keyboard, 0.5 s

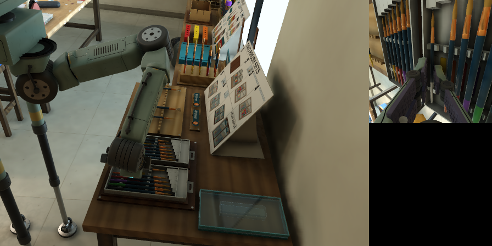R -79 681 650, 4 79 62, -5 62 -79, 10. Base. Camera 1517, 6 61 79, 100 -10 0

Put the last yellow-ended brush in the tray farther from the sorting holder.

> a1 r21 s7
